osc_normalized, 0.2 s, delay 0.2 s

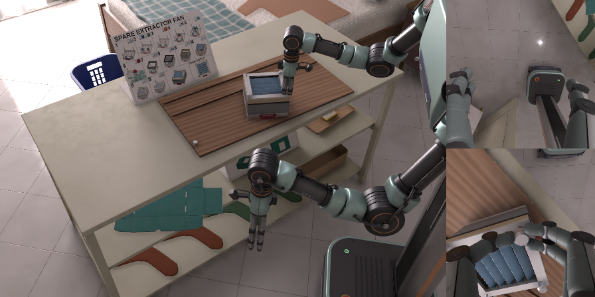R 497 -367 132, 0 0 -100, -1 100 0, 11, tips 0 -15 129, 12 12 131, -12 13 130. L 512 318 192, 0 0 -100, 0 -100 0, 126, tips 0 75 145, 12 -74 147, -12 -74 147. Base. Camera 450 1028 1214, 15 -68 -71, -98 -20 -2

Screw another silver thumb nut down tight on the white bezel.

[0.000, 0.000, 0.000, 0.001, 0.005, 0.005, 1.00, 0.000, 0.000, 0.000, 0.000, 0.000, 0.000, 0.000, 0.000, 0.000, 0.000, 0.000, 0.000, 0.000, 0.000, 0.000, -1.00, 0.000, 0.000, 0.000, 0.000, 0.000, 0.000, 0.000, 0.000, 0.000, 0.000, 0.000, 0.000]
